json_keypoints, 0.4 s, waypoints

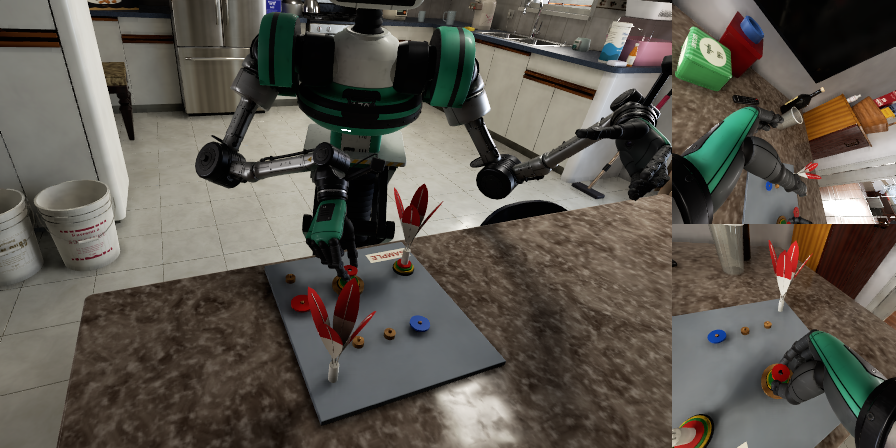R 469 -5 56, 16 40 -90, 92 -39 -1, 15, tips 15 25 124, 15 66 125, 7 44 65, -10 42 58, -21 41 52. L 480 381 332, 43 -90 -9, -87 -44 23, 96, tips 15 12 123, 21 -106 124, 4 -106 125, -13 -107 122, -28 -104 102. Camera 1073 -42 541, -84 1 -54, -4 100 7
{"right": {"points": [449.5, -54.0, 163.6, 453.2, 1.3, 55.7, 485.3, -12.3, 55.5], "thumb": [14.9, 25.1, 124.2], "index": [15.2, 65.7, 125.3], "middle": [6.6, 44.2, 64.8], "ring": [-9.9, 41.6, 57.9], "little": [-21.5, 41.0, 52.1]}, "left": {"points": [428.5, 489.0, 343.1, 430.2, 355.7, 345.8, 530.7, 407.0, 318.9], "thumb": [15.0, 12.0, 123.1], "index": [21.1, -105.6, 124.2], "middle": [4.0, -106.2, 125.3], "ring": [-12.6, -106.9, 121.5], "little": [-28.1, -104.4, 102.2]}}

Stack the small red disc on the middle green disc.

{"right": {"points": [449.9, -53.8, 160.1, 460.4, -1.4, 52.2, 478.8, -9.2, 52.1], "thumb": [16.1, 32.5, 122.3], "index": [16.1, 58.1, 123.5], "middle": [6.6, 44.3, 64.7], "ring": [-10.5, 41.2, 58.6], "little": [-20.6, 40.2, 52.5]}, "left": {"points": [428.3, 489.0, 343.2, 430.1, 355.7, 345.9, 530.6, 407.0, 319.0]}}
